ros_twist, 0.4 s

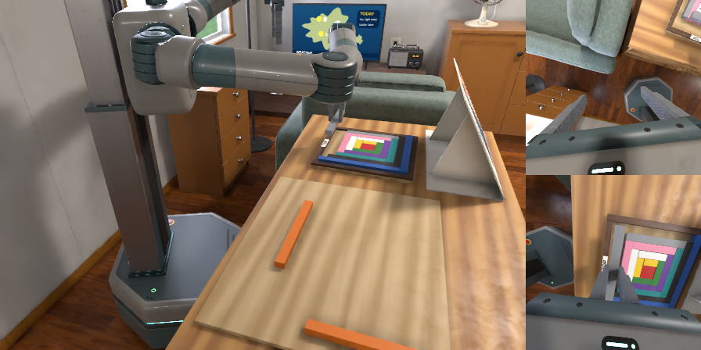R 584 -44 108, 0 0 -100, 90 -44 0, 21. L 433 361 293, 0 0 -100, 0 -100 0, 128. Base. Camera 276 -1203 595, 5 86 -51, 100 -7 -3

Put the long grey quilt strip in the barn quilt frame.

right_twist: {linear: {x: 0.001, y: -0.009, z: -0.128}, angular: {x: 0.00, y: 0.00, z: 0.00}}
right_gripper: {position: 0.018}
left_twist: {linear: {x: 0.000, y: 0.000, z: 0.000}, angular: {x: 0.00, y: 0.00, z: 0.00}}
left_gripper: {position: 0.128}
cmd_vel: {linear: {x: 0.000, y: 0.000}, angular: {z: 0.000}}
